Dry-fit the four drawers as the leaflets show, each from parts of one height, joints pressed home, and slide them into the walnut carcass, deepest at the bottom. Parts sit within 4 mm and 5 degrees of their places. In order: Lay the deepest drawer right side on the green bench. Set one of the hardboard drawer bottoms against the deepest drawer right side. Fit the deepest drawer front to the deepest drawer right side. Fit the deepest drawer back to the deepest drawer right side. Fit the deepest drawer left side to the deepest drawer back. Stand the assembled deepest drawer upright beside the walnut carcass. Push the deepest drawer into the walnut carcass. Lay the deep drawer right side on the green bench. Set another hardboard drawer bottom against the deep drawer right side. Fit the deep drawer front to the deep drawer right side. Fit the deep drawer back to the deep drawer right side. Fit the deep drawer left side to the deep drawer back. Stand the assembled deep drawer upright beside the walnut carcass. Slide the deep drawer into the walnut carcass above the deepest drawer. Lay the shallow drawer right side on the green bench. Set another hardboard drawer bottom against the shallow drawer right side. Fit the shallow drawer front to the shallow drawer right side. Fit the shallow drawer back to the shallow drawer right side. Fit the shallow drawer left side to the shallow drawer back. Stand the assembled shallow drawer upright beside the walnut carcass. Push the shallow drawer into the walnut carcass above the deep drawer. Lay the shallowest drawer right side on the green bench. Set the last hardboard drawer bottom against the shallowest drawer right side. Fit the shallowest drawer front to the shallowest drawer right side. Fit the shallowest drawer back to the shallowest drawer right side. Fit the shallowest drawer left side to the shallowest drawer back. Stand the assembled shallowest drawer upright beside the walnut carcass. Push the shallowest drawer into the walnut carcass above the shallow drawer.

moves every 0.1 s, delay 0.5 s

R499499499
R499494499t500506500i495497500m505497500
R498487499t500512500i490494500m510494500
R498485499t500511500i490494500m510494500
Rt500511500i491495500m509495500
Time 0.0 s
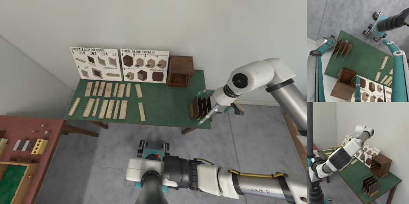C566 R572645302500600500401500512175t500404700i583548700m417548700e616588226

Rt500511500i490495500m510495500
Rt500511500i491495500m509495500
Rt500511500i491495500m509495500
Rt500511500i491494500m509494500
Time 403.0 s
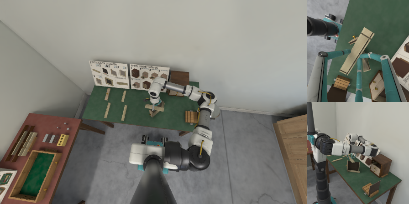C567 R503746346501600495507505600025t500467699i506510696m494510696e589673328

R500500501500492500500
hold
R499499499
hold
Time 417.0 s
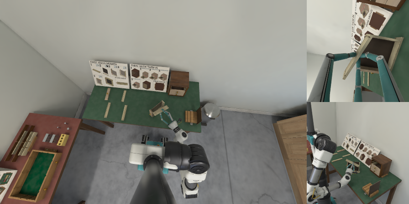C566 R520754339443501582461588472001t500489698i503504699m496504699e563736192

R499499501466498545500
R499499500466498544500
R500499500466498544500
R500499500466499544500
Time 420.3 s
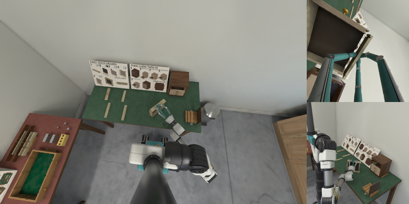C566 R510754350435497576503400498001t500489698i503504699m496504699e594737215

hold
hold
hold
hold
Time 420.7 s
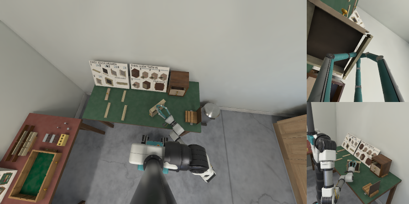C566 R509755350434490575508400494001t500489698i503504699m496504699e593738216

R498500500
R498502500500500501500
R498503500
R498503500501500500500
R499503500501500499500
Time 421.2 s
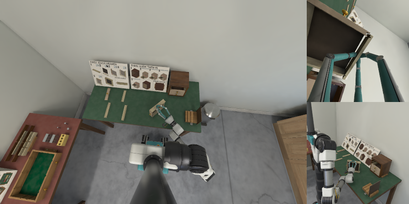C566 R509755350434489574509401493001t500489698i503504699m496504699e593738217

R499503500501500498500
R499504499501500498500
R499504499501500498500
R499505500501500498500
R499506500
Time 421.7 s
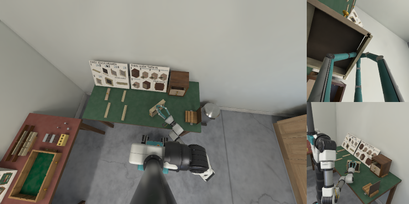C566 R509756350434488574510401493001t500489698i503504699m496504699e592738217

R499508500
R499509499500500499500m545471467
R499511499t500535483
R499512499
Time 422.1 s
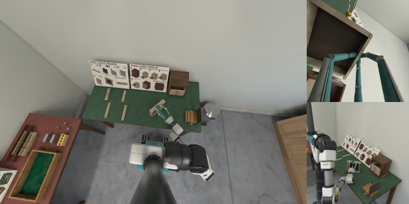C566 R509757350434488574508401491002t500490697i503505699m496505699e592739218

R499513499
R499513499
R499514499
R499515499
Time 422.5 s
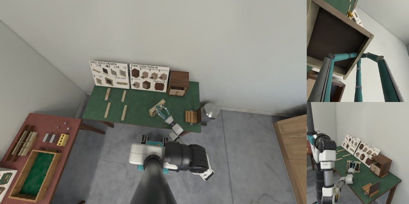C566 R509758351434487574508401489002t500492697i503506699m496506699e591739219

R499517499i455466466
R500518499
R499500501499500500500
R500498500498500499500
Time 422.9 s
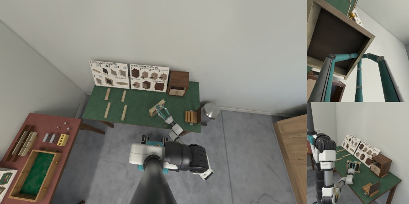C566 R508759351434486574508401489004t500495696i502509700m496509699e590740219

Rm546464466
hold
R499502500
hold
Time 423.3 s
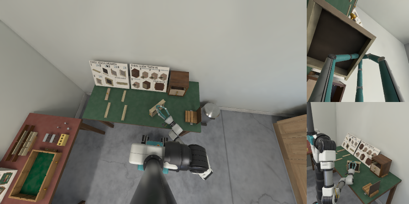C566 R508760351434485574508401488006t500498695i502512700m496512700e590740220

R499502499499500499500i455468466m546468467
R500501499t500521490i466474476m535474477
Rt500501499i492489492m509489492
R500500499499500499500t500484503i514502499m487502499
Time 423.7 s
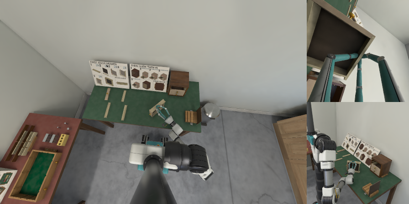C566 R509759350434487574508401489004t500494695i502509700m496509699e591739219

R500500499t500482504i518504501m483504501
R500500499t500484504
R499497499t500495501i511501501m490502501
R499496499m497501500
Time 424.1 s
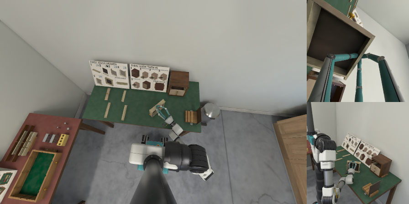C566 R509759350434487574507401489004t500492696i503508699m496508699e591739218

R499495499t500501500i501500500m500500499
R499496499t500501500i498500500m502499500
R499496499
hold
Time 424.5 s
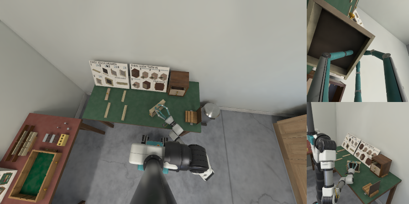C566 R509759350434488574507401490037t500474700i521512700m479512700e592739218

hold
R499498500
hold
hold
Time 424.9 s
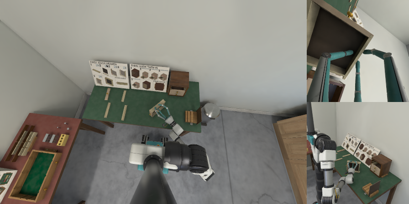C566 R509757350434488574507401490037t500475700i522512700m479512699e592738217

hold
hold
hold
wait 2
R503499494
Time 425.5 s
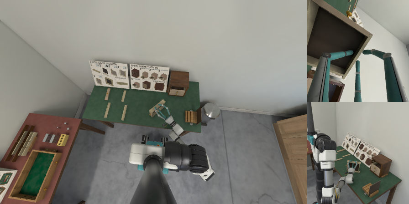C566 R509757350434488574507401490036t500475700i522512700m479512700e592738217

R508499489501500501500
R514500483
R517499480
R516500481
R513499483
R508499489
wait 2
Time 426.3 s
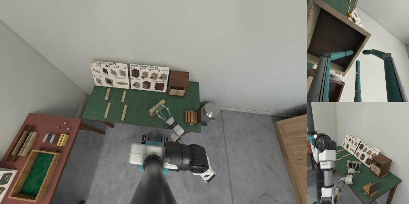C566 R512757346434487574507401490036t500475700i522512700m479512700e595736213

hold
hold
R498499500501500499500
R496499498504501495500
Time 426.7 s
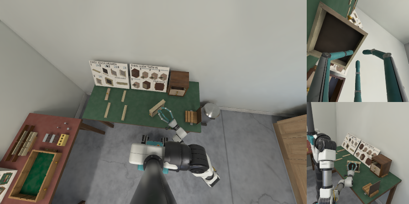C566 R516757341434487574507401489036t500475700i522512700m479512700e597733210

R493498496509501489500e491502493
R489498493514501483500e485504489
R486498491519502476500e480505486
R483501488523503470500e475505482
R482503487526503465500e470504479
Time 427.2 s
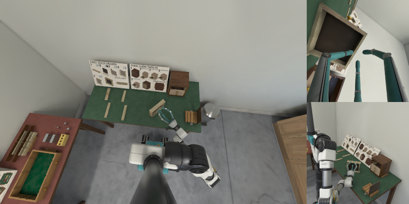C566 R516757341434487574506401488036t500475700i522512700m479512700e597733210

R480508485527503462500e467503477
R481512485527502459500e465502477
R482517484526502457500e464501476
R485521485524501457500e465499477
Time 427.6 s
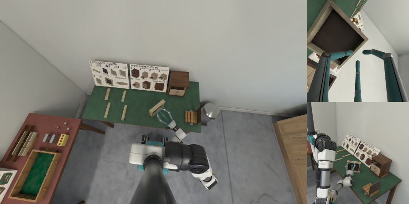C566 R512756338433489573481407469036t500475700i522512700m479512700e590734205

R487524485521501459500e467497479
R490524486518500463500e470496482
R492523488514499468500e474496484
R494519490511498475500e480497488
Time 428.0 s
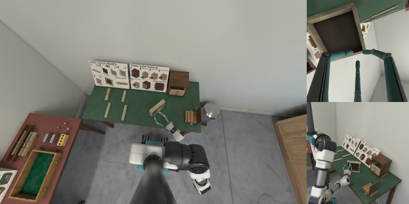C566 R506761333432498573443439445036t500475700i522512700m479512700e578736197

R497514494507499482500e486498492
R498508496504499490500e493498495
Re498499498
hold
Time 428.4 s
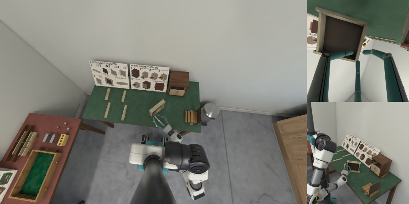C566 R503770328434511575425483436036t500475700i522512700m479512700e567735191

hold
R493502508t500502500i498499500m501499500
R488505515500500499500t500505498i494497498m506497498
R484506520t500502500i498499500m501500500
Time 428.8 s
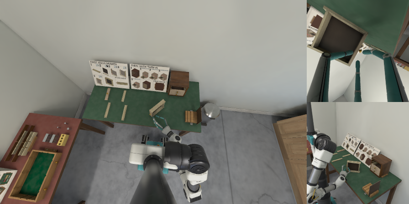C566 R503774327436517575424500435036t500475700i522512700m479512700e564734189

R484506519
R485504517i502501501
R487503515
R488502514
R489502512
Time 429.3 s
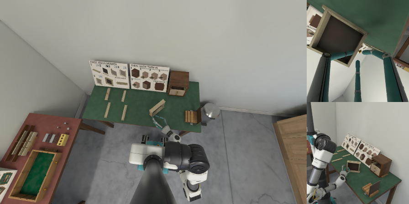C566 R500775329436517575424500435028t500479698i518510699m483510698e563737193

R492502508
hold
hold
hold
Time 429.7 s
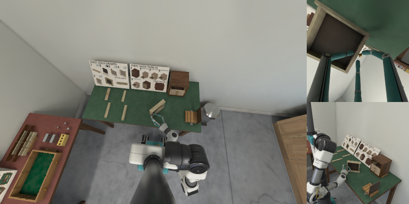C566 R496776335436517575424501435032t500478700i519511700m481511699e561740198

Rt500503500i498499500m502499500
Rt500505500i496497500m504498500
Rt500505500i496497500m504498500
R499499500t500505500i496498500m504497500
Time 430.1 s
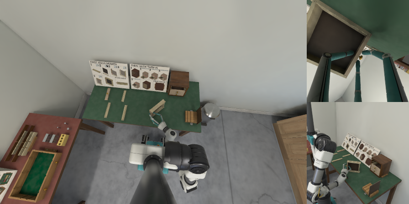C566 R494777338436517575424500435032t500478700i519511700m481511699e561741200

Rt500505500i495498500m504497500
Rt500500499i495498500m504498500
Rt500499500i496497500m504498500
Ri495497500m500500499
Ri495497499
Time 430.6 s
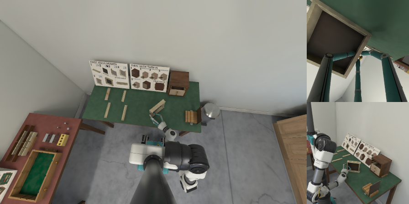C566 R494777338436517575424500435021t500483700i515508700m485509699e561741200

Ri494496499m500501500
Ri493496499m500501500
hold
Ri493496499
Rt500509497i488493495m511495497
Rt500524490i470482483m530484486
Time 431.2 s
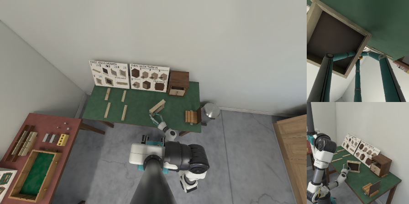C566 R494777337436517575424500435017t500483700i510506701m485507700e561741200

Rt500537482i455473469m544476474
R499499500499499499500t500539481i453470466m543475473
R498497502496496497500
R497495504493493493500i455469467e573499537
R497493506491491491500i456468467m541473473e596493557
R498494505491490491500t500536483e589489563
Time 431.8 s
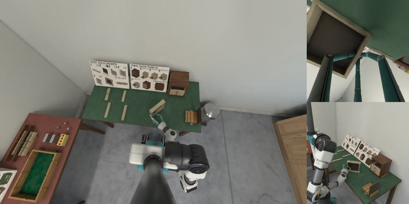C566 R494777337436517575424500435008t500487698i505506699m491506697e561741200

R498494504491490491500e559491553
R496495504489488488500
R493496505487486485500
R492497507486485482500i457467467
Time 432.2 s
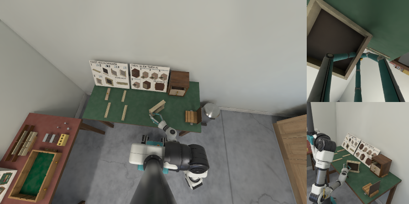C566 R493777338433526569428501430007t500488697i504506699m492506697e580741210

R491497507486485480500
R490497506487485479500
R489498504488485479500i458466467
R488500502489485479500
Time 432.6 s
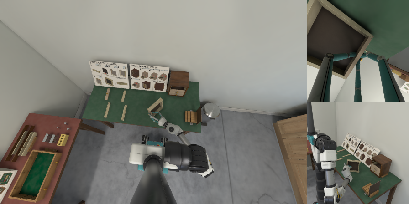C566 R490776338429542556438501421007t500488697i504506699m491505697e592740225

R487501501489486478500
R486502500490486477500i459465467m542475473
R485503499491487476500
R485503498492488476500
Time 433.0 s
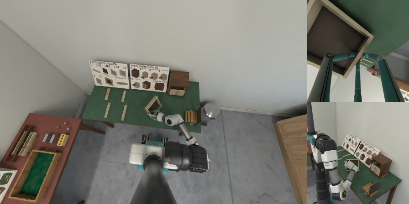C566 R487777339433565536453501412007t500488697i504506699m491505697e590743243

R485502497493488475500
R485500497494489475500e468483562
R484498497495490474500i460464467m542476474e470474568
R485496497496492474500e470466570
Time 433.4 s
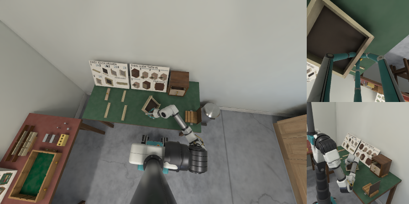C566 R484780338448584517468500405007t500487697i503506699m491505697e583743265

R485494497496493473500e466461569
R487491497496495474500e461458564
R487489498497496474500e457456557
R490489499498498478500i460463467m541476474e460459546
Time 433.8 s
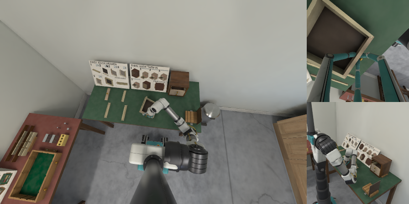C566 R481782336473596505481499402007t500487698i504506699m491505697e572738286

R492489499498499482500e466464535
R495492499499500488500e478476522
hold
hold
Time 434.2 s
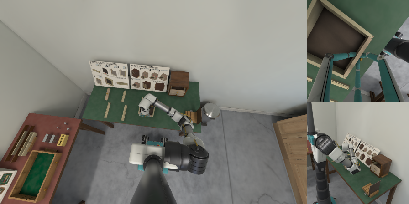C567 R479780334504600499487499401007t500487698i504506699m491505697e560725308

Ri460462467m540476475
hold
hold
R501498500
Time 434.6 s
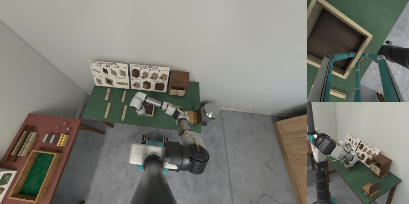C567 R479777334521598497488500401007t500487698i504505699m491505697e551715317

R512496502e515490507
R527492504i461461467m539477476e531479513
R543488506500500500500e548466519
R554486507e559457519
R560484507499500501500e563450517
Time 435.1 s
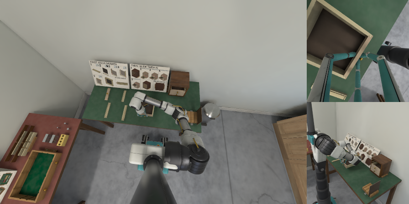C567 R479777334521598497488500401007t500487698i504505699m491505697e551715317

R562483507e564453509
R563483507499501501500e562463499
R563483507498501500500
R562484508
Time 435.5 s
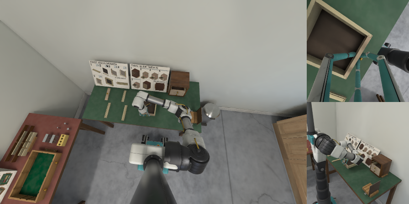C567 R489775336521598498488500401007t500487698i504505699m492505697e564706322

R562483508499500500500i461461467m537477477
R561484508
R562483508499501500500
R562483508499501500500
